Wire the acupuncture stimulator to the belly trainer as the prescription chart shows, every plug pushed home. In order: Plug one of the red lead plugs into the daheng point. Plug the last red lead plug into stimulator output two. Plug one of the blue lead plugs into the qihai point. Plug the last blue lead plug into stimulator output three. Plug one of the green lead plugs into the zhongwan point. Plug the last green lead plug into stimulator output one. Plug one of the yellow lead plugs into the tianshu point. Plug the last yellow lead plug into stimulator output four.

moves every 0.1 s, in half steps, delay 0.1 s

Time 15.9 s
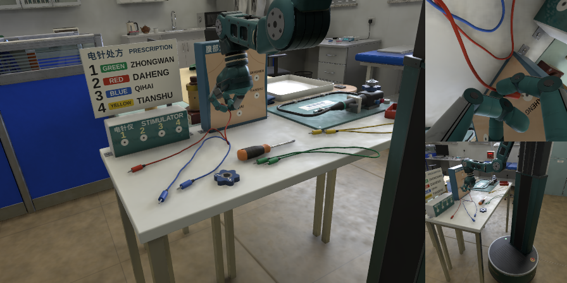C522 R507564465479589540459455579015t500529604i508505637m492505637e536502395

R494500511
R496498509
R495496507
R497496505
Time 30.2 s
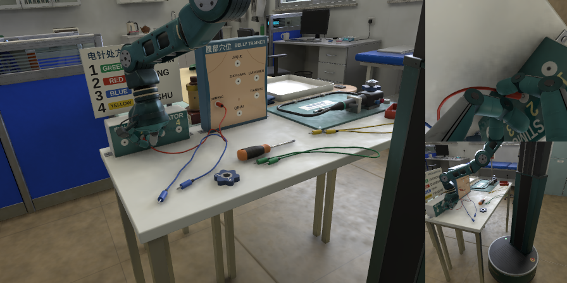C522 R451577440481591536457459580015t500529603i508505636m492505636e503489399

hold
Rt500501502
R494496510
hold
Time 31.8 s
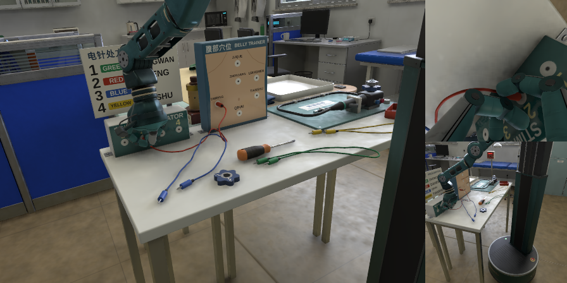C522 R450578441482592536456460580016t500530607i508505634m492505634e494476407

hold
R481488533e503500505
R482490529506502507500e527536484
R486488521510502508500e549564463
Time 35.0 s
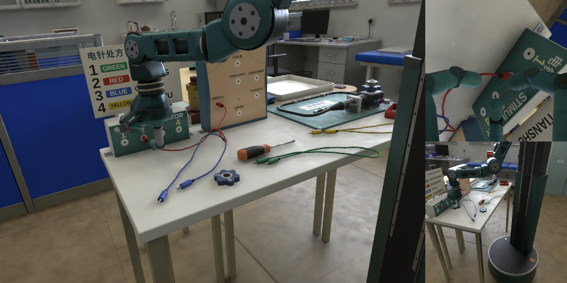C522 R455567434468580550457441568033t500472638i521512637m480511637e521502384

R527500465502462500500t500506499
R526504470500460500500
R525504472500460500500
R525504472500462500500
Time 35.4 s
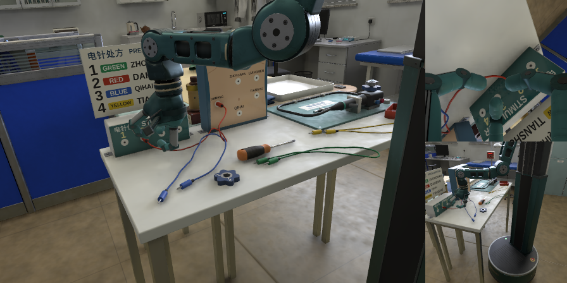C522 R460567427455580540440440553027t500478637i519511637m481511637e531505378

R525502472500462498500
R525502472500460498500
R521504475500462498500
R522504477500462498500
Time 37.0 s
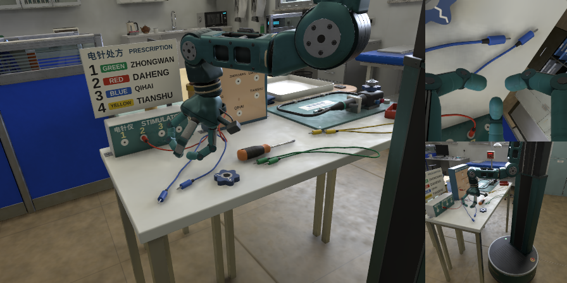C522 R477570406449583479423445468027t500478637i519511637m481511637e544508371

R518504478500462498500
R518504478502462500500
R517504482502466500500
R513502485502474498500
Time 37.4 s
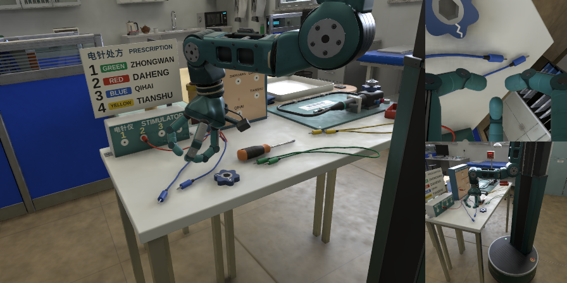C522 R481571401457584467434445448027t500478637i519511637m481511637e545508370

R507500492500486498500
hold
hold
Rt500509504
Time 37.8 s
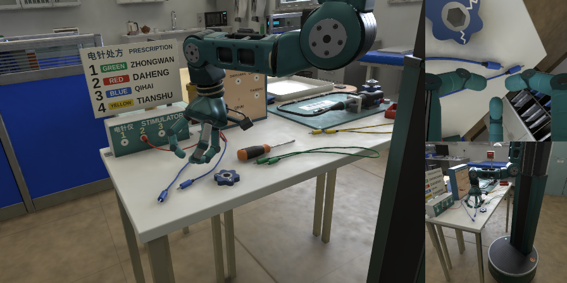C522 R482571400460584464437446444027t500478637i519511637m481511637e545508370

Rt500508508
Rt500515500
Rt500521488
Rt500522487
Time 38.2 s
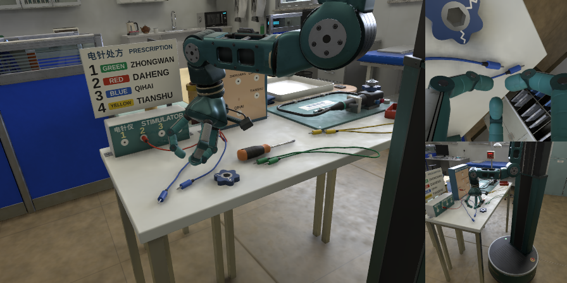C522 R482571400459584464437446444016t500494638i519511637m481511637e545508370

Rt500520485
Rt500517484
Rt500516483
Rt500514484
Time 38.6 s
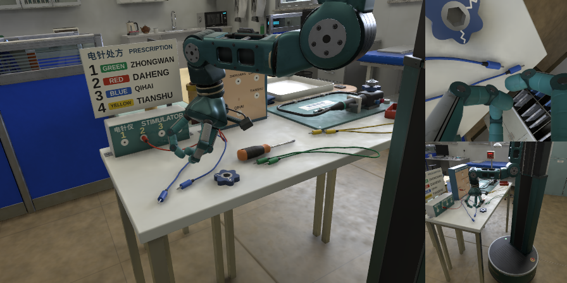C522 R482571400459584464437446444025t500519618i519511637m481511637e545508370

Rt500511488
Rt500506493
hold
R500504500500502500500t500501500
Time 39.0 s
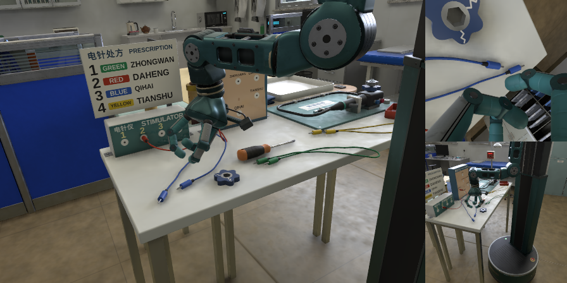C522 R482571400459584464437446444032t500529606i519511637m481511637e545508370

R503522497500508500500
R505540497502516500500
R507552496502518500500
R506552499502516500500t500500499
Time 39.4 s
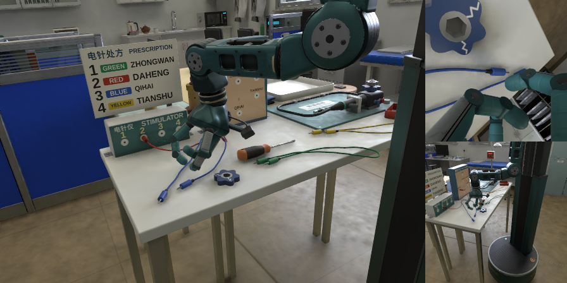C522 R482578400457584468432446450032t500529607i519511637m481511637e546508369

R504542499500510500500t500500498
R500530500t500500499
R500516500
Rt500500501
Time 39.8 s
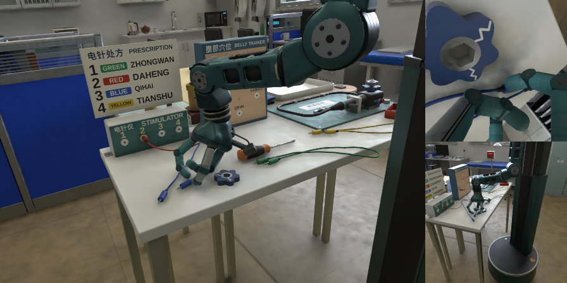C522 R483585400455584470430446453032t500530605i519511637m481511637e546508369

hold
hold
Ri493496502m507496502
Rt500500499i491495500m509495500
Rt500500498i491495498m509495498
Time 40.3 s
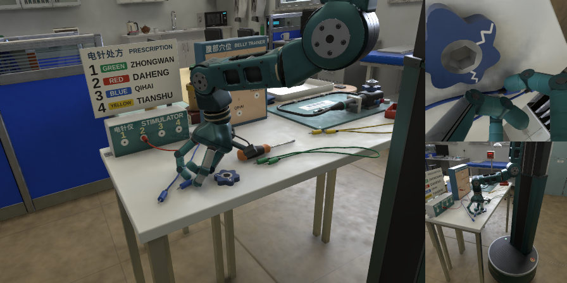C522 R483584400455584470430446453026t500530606i514508638m485509638e546508369

Ri490494496m510494496
Ri490494495m510494495
Rt500500501i490494495m510494495
Rt500500502i490494494m510494494
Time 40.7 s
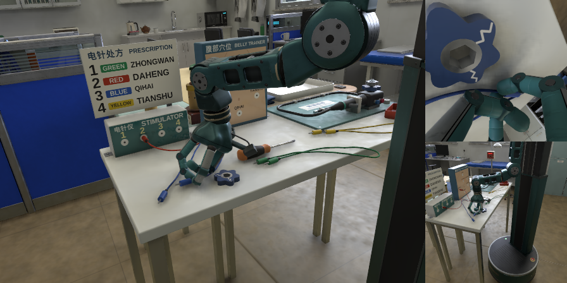C522 R483584400455584470430446453016t500530605i509505636m491505636e546508369

Ri490494494m510494494
hold
hold
R502486502t500500498
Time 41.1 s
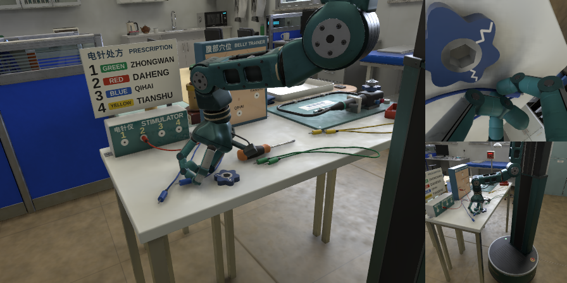C522 R483584400455584470430446453016t500530606i508505637m492505637e546508369

R505468505500504498500
R513448512500510500500
R524440517500516500500
R536450525500526500500
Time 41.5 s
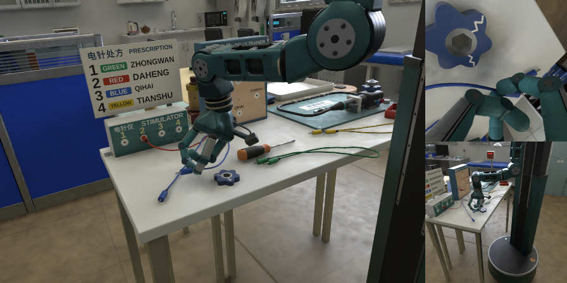C522 R486575402454585473427447457016t500530604i508505637m492505637e549508367

R542470532500534500500
R543488536500538500500
R541496536500538500500
R539500538500538500500
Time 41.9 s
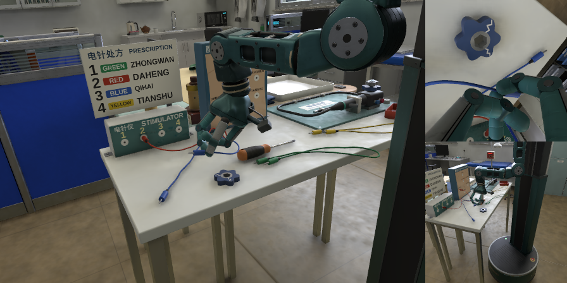C522 R494571409448584486419446477016t500530604i508505637m492505637e552507363

R540500540500538500500
R538502541500538498500
R538502543500538498500
R537500545500538500500
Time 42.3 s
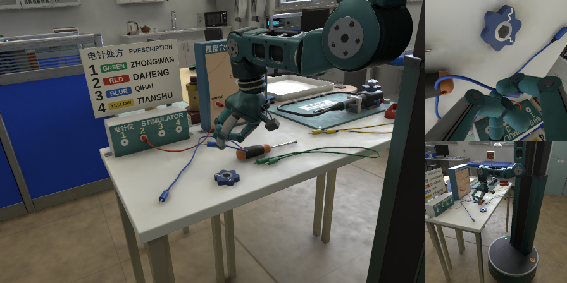C522 R502571418447585500415447501016t500530604i508505637m492505637e551507361

R537500545500538500500
R535500546500538498500
R535502546500538498500
R533500548502536500500
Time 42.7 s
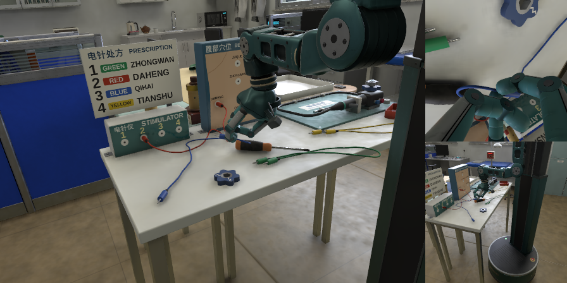C522 R510571428449585514419447524016t500530604i508505637m492505637e549507363

R533500548502538500500
R534500550500538498500
R532500550500538498500
R532500550500538500500
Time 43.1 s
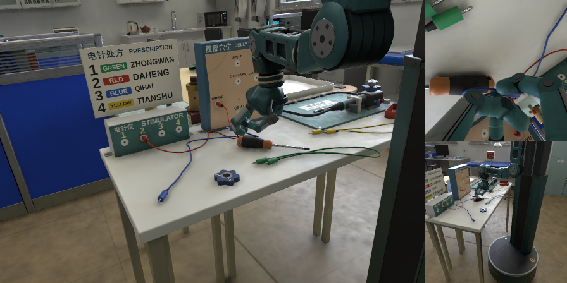C522 R516571438454585526426447542016t500529604i508505637m492505637e548508366

R530500551500538500500
R530500555500538500500
R529500557500538498500
R526502562500538498500
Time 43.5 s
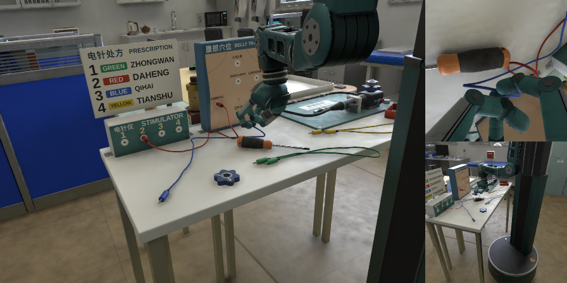C522 R524571450464585539443447563016t500530604i508505637m492505637e546507374

R521504567500536498500
R511510577495532497500
R498516584490528494500
R488518574490518494500
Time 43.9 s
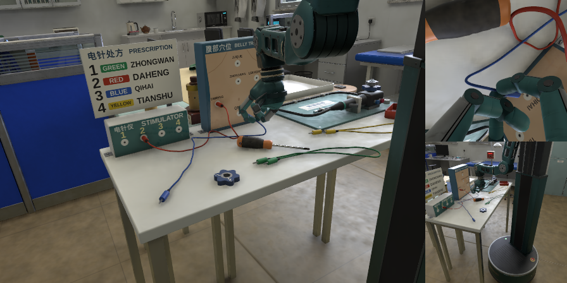C522 R527573464474586543456449574016t500530604i508505637m492505637e545506384

R485516552490508494500
R489508525
R495500507
hold
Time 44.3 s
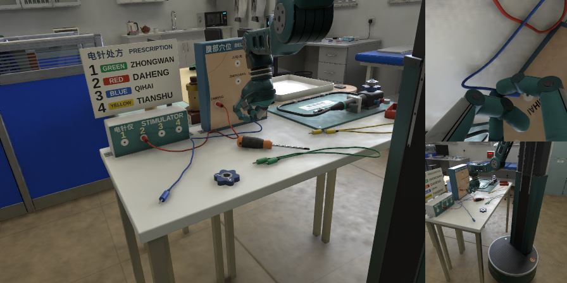C522 R524576473480589540459455580016t500530604i508505637m492505637e541501401

hold
hold
R497500507
R496500511500502500500
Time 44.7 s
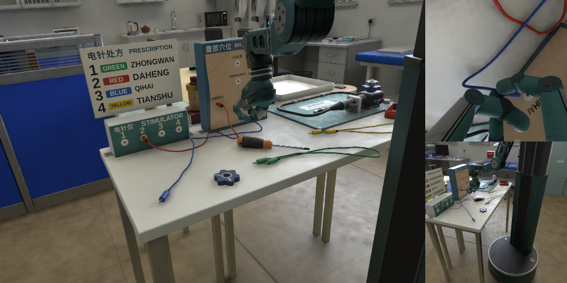C522 R524576473480589540459455579016t500530604i508505637m492505637e541501401

R494498511
R494500510
R494498510
R496498509
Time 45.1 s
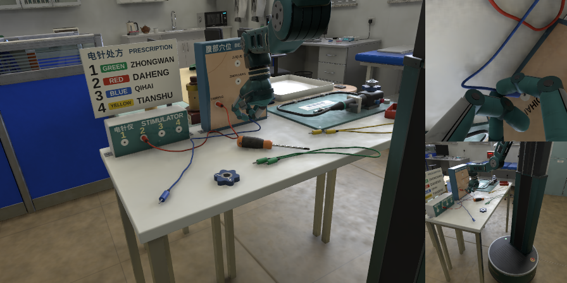C522 R523575476480589540460455580016t500529604i508505637m492505637e540499404

R497496507
R497494505
R496494509
R492496512
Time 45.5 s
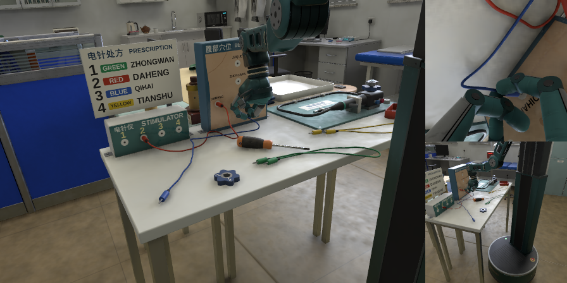C522 R523575477480589540460455580016t500530604i508505637m492505637e540499405

R494496511
Rt500500502
hold
R496498509
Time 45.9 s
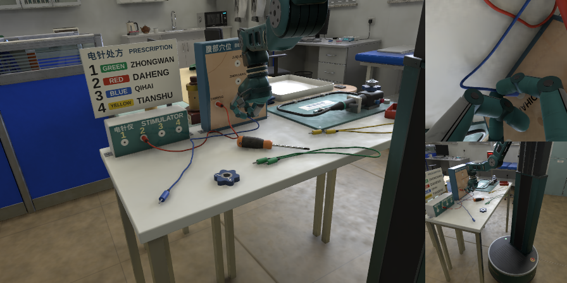C522 R522574477480590540460455580016t500530606i508505637m492505637e540498406

hold
R493498514t500499498
R490498521
R486496528
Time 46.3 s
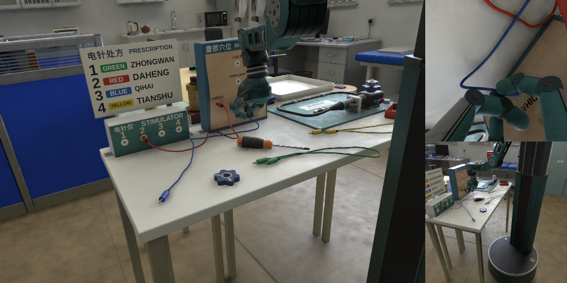C522 R522575478480590540460456580015t500529605i508505637m492505637e539498407

R486496530
R483494534
R480494539
R480494539t500501502
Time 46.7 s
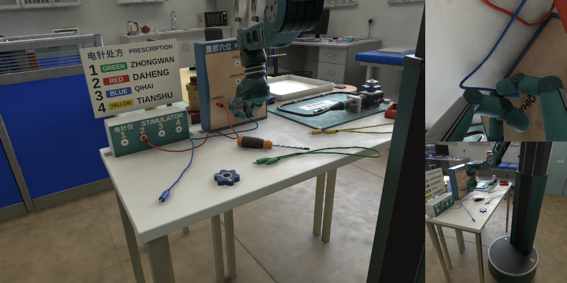C522 R521575479481590539460456581015t500529604i508505636m492505637e538496411

R486494530
R492494518
R499494504
R498494502t500500498
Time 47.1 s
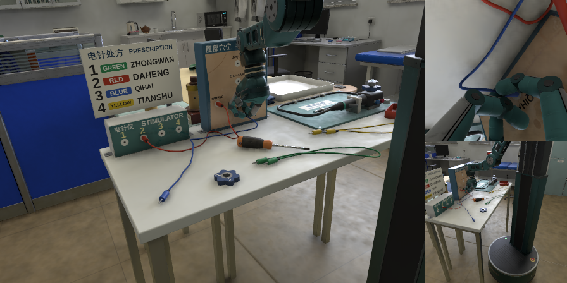C522 R521575479480589540460455580016t500530606i508505637m492505637e539497409

hold
hold
Rt500489513i498499499m503498499
R497494505t500462531i503502499m498501499
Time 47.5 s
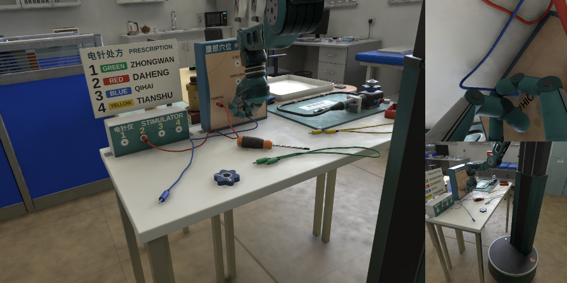C522 R521575479480589540460455580015t500528607i508505637m491505638e539497408

R498480500504500501500t500459528i509505498m492505498
R503462493507500505500t500464517i513507497m488507497
R516454462512498508500t500477507i509505498
R526458431516494509500t500488502i504502500m495503500
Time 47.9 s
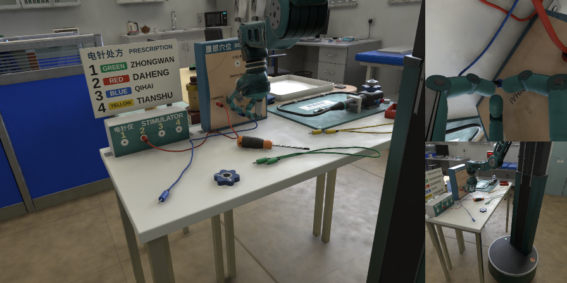C522 R522568477477587544461450578023t500483635i519511635m482511635e541501400

R518472412514480507500t500495501i500500501m499500501
R499488412510468506500
R483500424505462503500
R476504436502462500500
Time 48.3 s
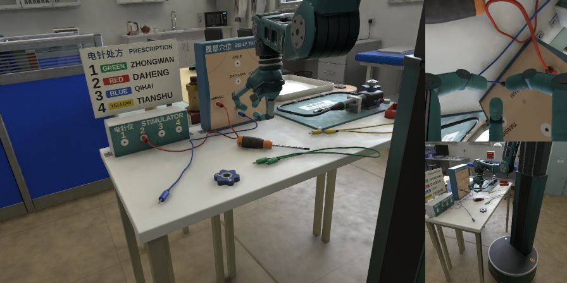C522 R523564461467582546452443567028t500478636i519511636m480511636e545506384

R471506445500460500500
R470506445500460500500
R470504445500460500500
R470504447500462500500
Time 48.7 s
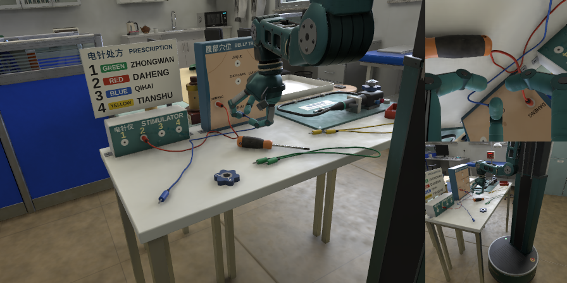C522 R516565448454582534433443548027t500478636i519511636m481511636e546507373

R469504452498462500500
R467504452498460500500
R467504452500460500500
R467504454500462500500
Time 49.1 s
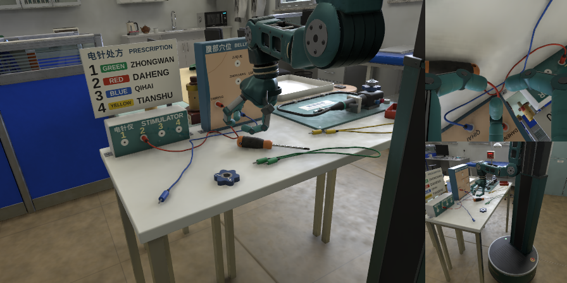C522 R509566437447582519422443528027t500478636i519511636m481511636e547508368

R467504452500462498500
R465504454500460500500
R465504454500460500500
R464504457500460500500
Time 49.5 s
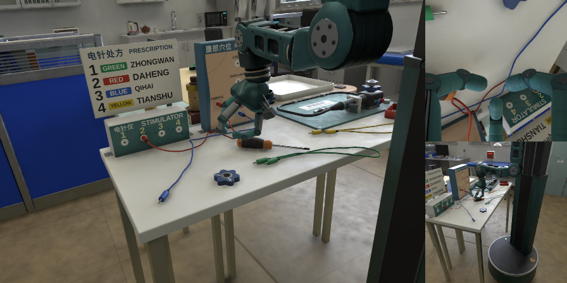C522 R502567427444583504417444505027t500478636i519511636m481511636e548508366

R464504457500462500500
R464504457500462500500
R464504457500462500500
R464504457500460500500
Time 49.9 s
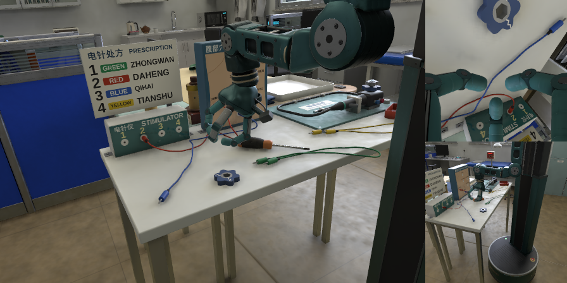C522 R495568418446583489419445482027t500478636i519511636m481511636e548508366

R462504459500460500500
R462504459500462500500
R460504460500462500500
R461504462500460500500
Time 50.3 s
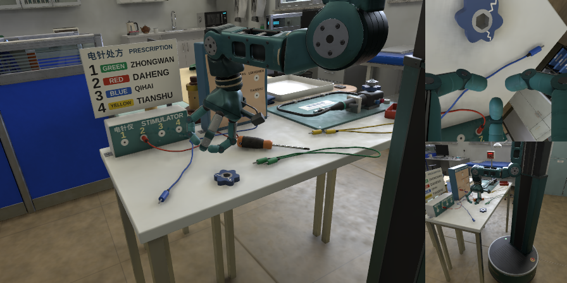C522 R487569409451584474427445460027t500478636i519511636m481511636e547508368

R461504462500460500500
R461504462500462500500
R459504462500462500500
R459504464500462500500
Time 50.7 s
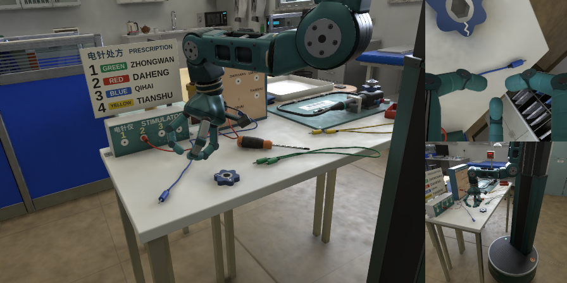C522 R479570400461584462441446441027t500478636i519511636m481511636e543507371

R459504464500462500500
R460504466500462500500
R465502471500468500500
R471502478500474500500
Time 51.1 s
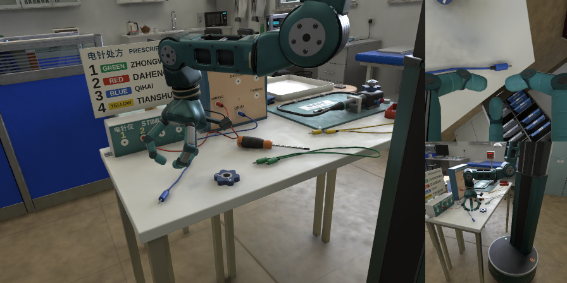C522 R471571393473584453458446427027t500478636i519511636m481511636e536507374

R484502485500484500500
R495500495
hold
hold
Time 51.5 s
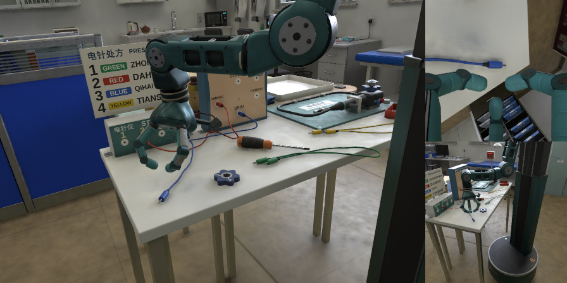C522 R469571391476584452463446424027t500478636i519511636m481511636e534506375

Rt500504506
Rt500508508
Rt500513502
Rt500522488
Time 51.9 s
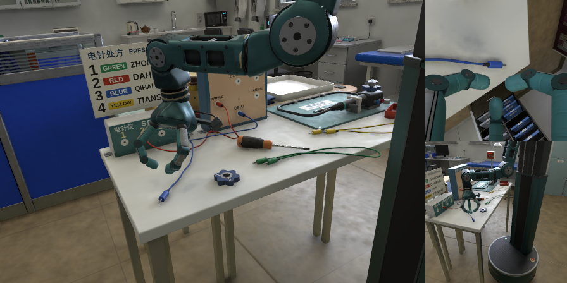C522 R469571391476584452463446424024t500484643i519511636m481511636e534506375

Rt500522487
Rt500520485
Rt500518484
Rt500516483
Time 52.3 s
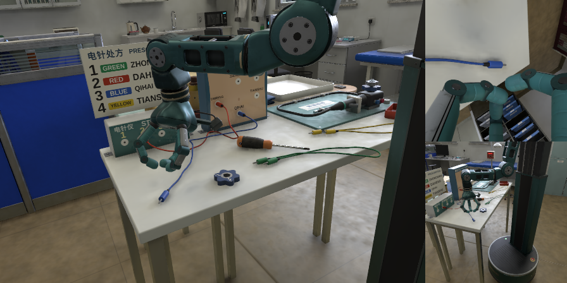C522 R469571391476584452463446424019t500509627i519511636m481511636e534506375

Rt500515484
Rt500512487
Rt500507492
Rt500503497
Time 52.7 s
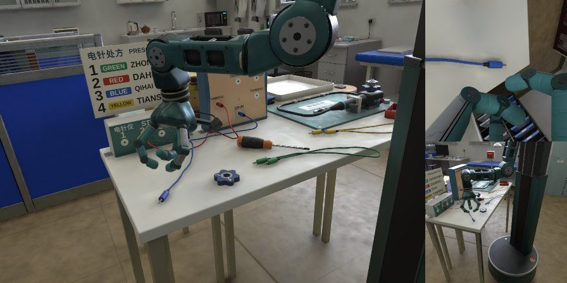C522 R469571391476584452463446424032t500529607i519511636m481511636e534506375

R500504500500502500500
R502522498500508500500
R505544497500512498500
R505554497502514498500
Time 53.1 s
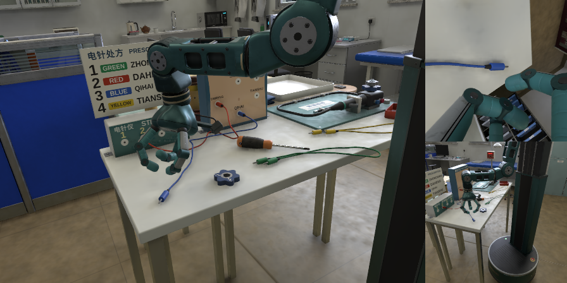C522 R469575391474584453459446426032t500529607i519511636m481511636e535506375

R504550499502510500500
R502538500502506500500
R500526500t500500499
R500514500
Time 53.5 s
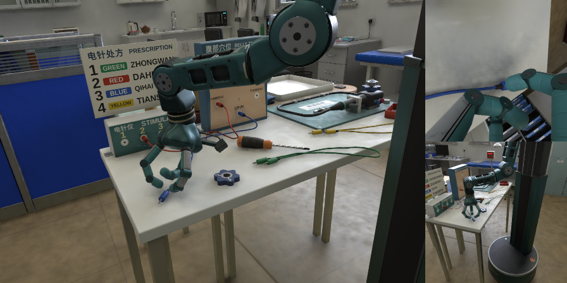C522 R470584391472585455455447428032t500529606i519511636m481511636e534506375

hold
hold
Rt500500501
Ri493496502m507496502
hold
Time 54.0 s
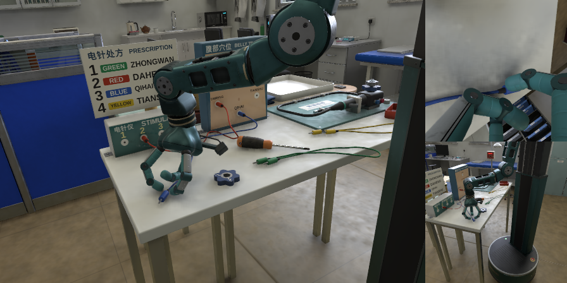C522 R470584391472585455455447428032t500529606i519511636m481511636e534506375

Ri491495499m509495499
Ri490494496m510494496
Rt500500499i489494495m511494495
Rt500500498i489494494m510494494
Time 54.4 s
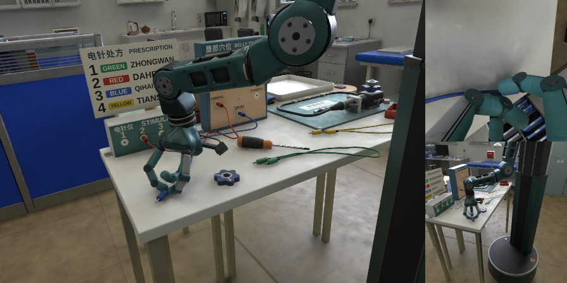C522 R470584391472585455455447428017t500529606i509505636m491505636e534506375

Rt500500499i489494493m511494494
Rm511494493
Rt500500501
hold
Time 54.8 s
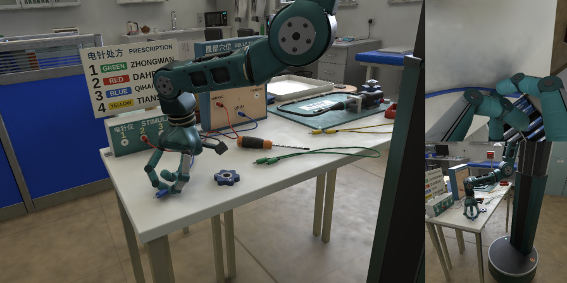C522 R470584391472585455455447428016t500529606i508505637m492505637e534506375

Rt500500501
hold
hold
R501486504500504500500
R502470508500508500500
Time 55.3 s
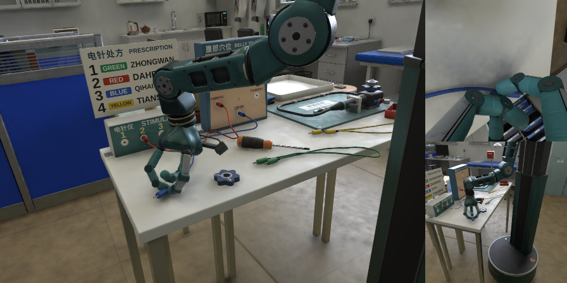C522 R470584391472585455455447428016t500529607i508505637m492505637e534506375

R501462514500516500500
R504462520500526500500
R503468524500534500500
R504476526500536500500
